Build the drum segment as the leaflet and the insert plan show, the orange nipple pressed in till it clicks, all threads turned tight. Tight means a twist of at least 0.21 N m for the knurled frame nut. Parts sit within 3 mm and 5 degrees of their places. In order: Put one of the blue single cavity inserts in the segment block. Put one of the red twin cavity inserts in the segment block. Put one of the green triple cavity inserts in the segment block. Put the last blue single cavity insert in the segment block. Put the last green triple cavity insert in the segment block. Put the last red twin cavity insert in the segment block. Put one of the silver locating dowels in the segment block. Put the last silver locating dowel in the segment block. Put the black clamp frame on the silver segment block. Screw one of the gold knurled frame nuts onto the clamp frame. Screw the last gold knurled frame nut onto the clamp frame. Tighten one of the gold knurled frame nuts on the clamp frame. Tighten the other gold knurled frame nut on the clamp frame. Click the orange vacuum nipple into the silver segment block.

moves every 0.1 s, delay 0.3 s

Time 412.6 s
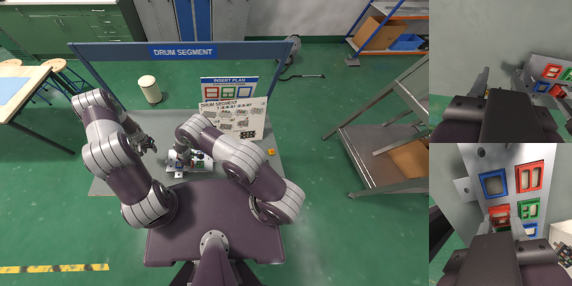C561 R461712333500600500499500600040e487593312 L404700348500600500600500501050e418578323

R501504499
R500504499
R501504499
R501503499
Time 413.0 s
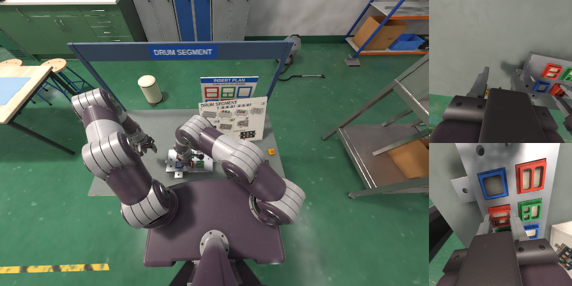C561 R461713333500600500499500600040e486595312 L404700348500600500600500501050e418578323

hold
hold
R501499499
hold
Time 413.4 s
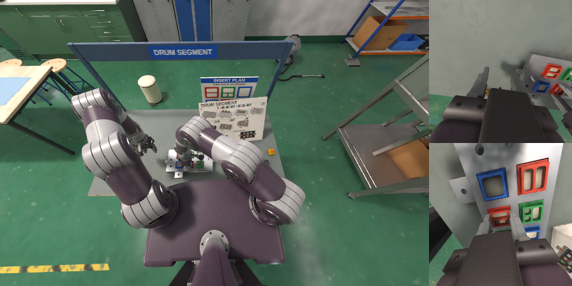C561 R461715333500600500499500600040e486596313 L404700348500600500600500501050e417578324

hold
hold
hold
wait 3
R501499499500500500510
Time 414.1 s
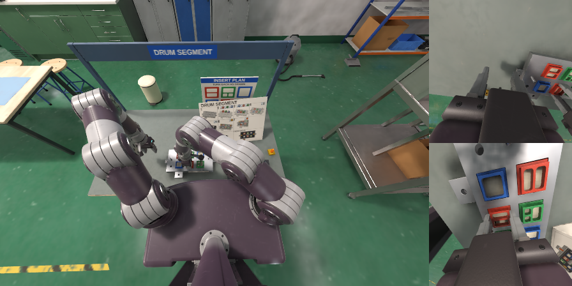C561 R461714333500600500499500600040e486596312 L404700348500600500600500501050e418578323

hold
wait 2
R501498499 L503499500500500500482
R501492499 L508500504
R503485499 L516501511
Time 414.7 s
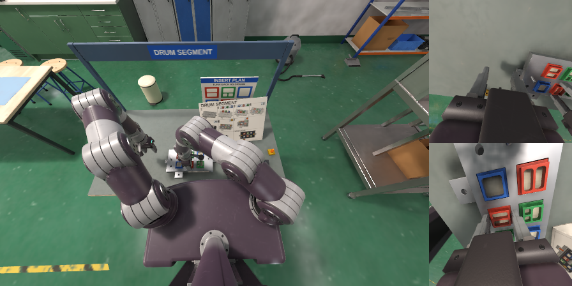C561 R462714333500600500499500600050e486596312 L404700348500600500600500501050e418578323

R511482499 L529503521
R522482499 L540505530
R538485500500501500500 L547506536
R551488499499501500484 L549507537
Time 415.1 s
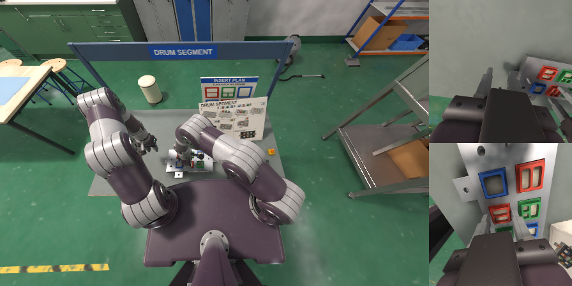C561 R463710333500600501499499600050e488591312 L411701353500600500600500501032e423579327

R559489499499501500500 L550507537
R562489499500502499500 L551506538
R563490498 L550506538
R563490498500501499500 L549506536
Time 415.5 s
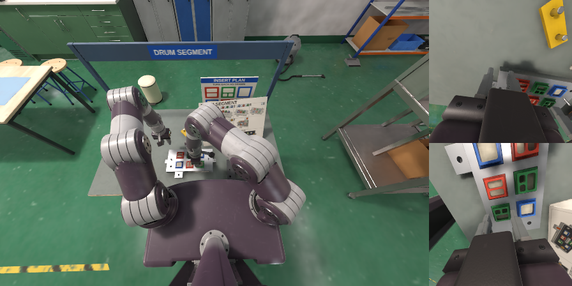C561 R485704333499600500501500600034e497582316 L432704370499600499600501501032e436585335

R562490498500501500500 L544506532
R563489499 L537505527
R563489498499501500500 L523504517
R562489499499502500500 L511504508
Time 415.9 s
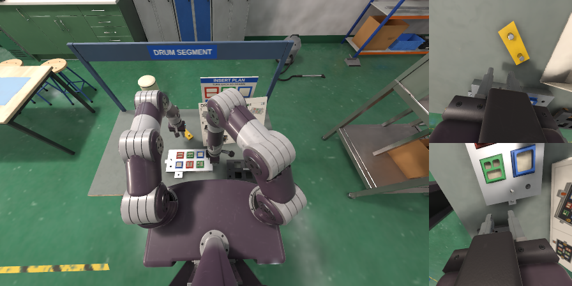C561 R507700332499600501503499600034e512575322 L449707382499600499600501501032e449594340

R561489500
R562489500500501499500 L501500500
R562488500
R563488501500501498500 L500499499
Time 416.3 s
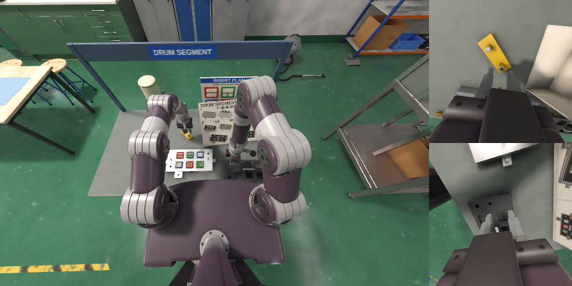C561 R532696330498600500505500600034e533570326 L455709387500600499600500501032e453599341

R563488501500502499500
R562488502500502499500
R560489502
R556489502500501498500
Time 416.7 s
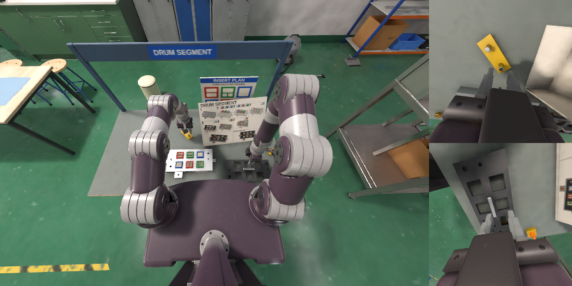C561 R558692330498600500506500600034e557566325 L455709387500600500600500501032e453599342

R542491501
R527493501
R513495503
hold
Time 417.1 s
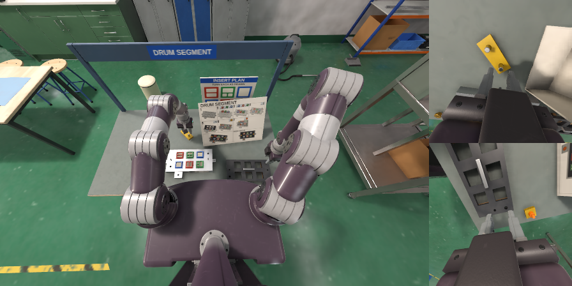C561 R578689329499600500508500600034e575563322 L455709387500600500600500501032e452599341

R501498501
hold
hold
hold
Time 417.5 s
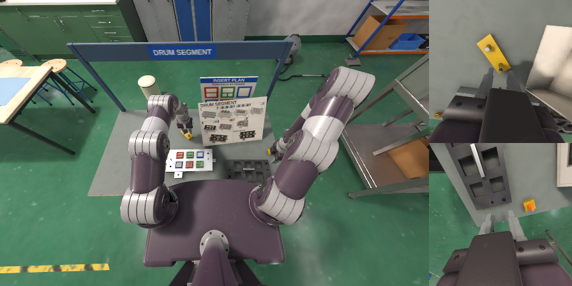C561 R582688330500600500508500600034e577562322 L455709387500600500600500501032e453599341

hold
R499500499 L499499499
L498499499
hold
hold
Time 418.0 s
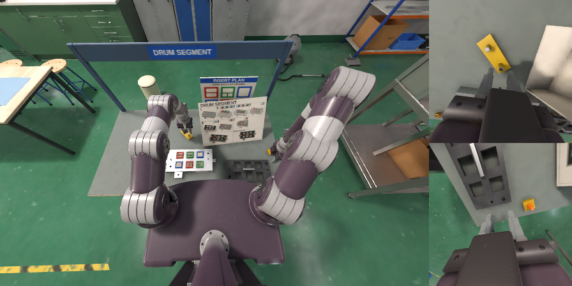C561 R582688330500600500508500600034e577562322 L455709387500600500600500501032e453599341

R499499499500500500500 L500500498
L501504498
L501510499
L501514499
L501515499
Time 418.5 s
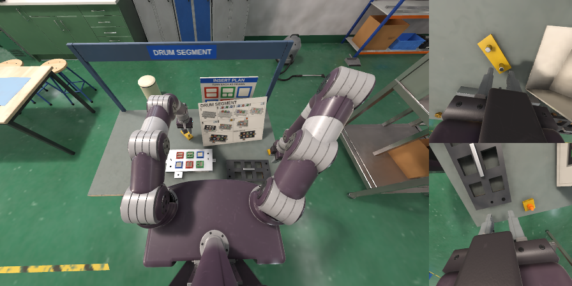C561 R582688330500600500508500600034e577562322 L455709387500600500600500501032e453599342

L500513499
L499511499501500500468
L499506499
hold
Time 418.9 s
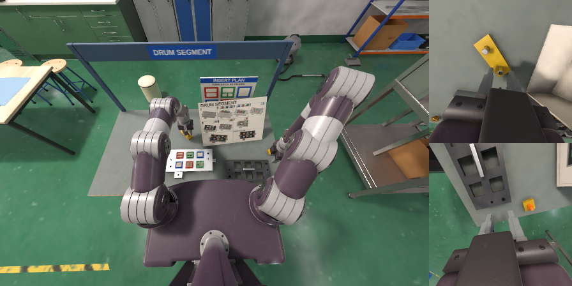C561 R582688330500600500508500600034e577562322 L456716387500600500600500501032e453605342

hold
L500498499
L499491499
L500481499
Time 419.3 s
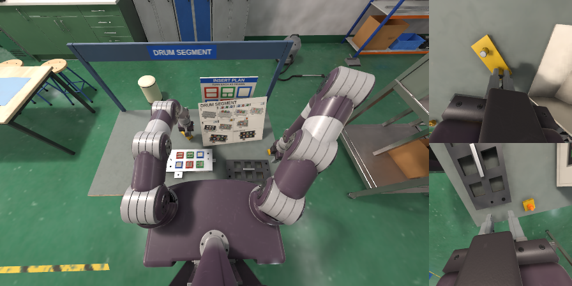C561 R582688330500600500508500600034e577562322 L456717387500600500600500501010e453607342

L501466497
L505457493
L515463482
L527477470
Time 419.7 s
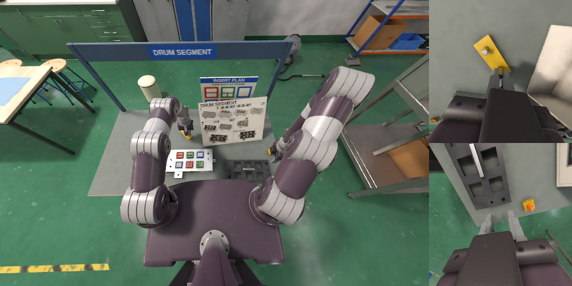C561 R582688330500600500508500600034e577562322 L456710387500600501600500501010e453599341

L537490460
L542496454
L544499451
L544500451
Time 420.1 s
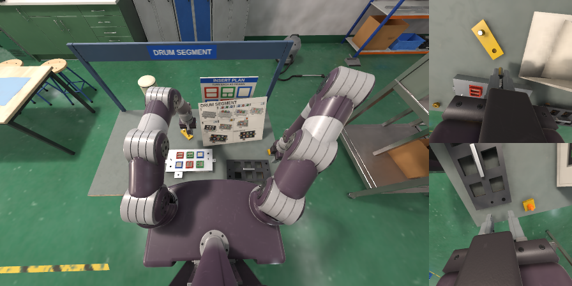C561 R582688330500600500508500600034e577562322 L468699374499600501600500502010e460585336

L541502454
L536505459
L524514472
L513522485
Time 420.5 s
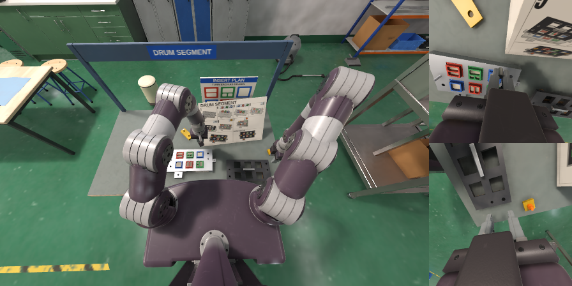C561 R582688330500600500508500600034e577562322 L485700355499600501600501501010e472579329

L504522493
L501517497
L500508499
hold
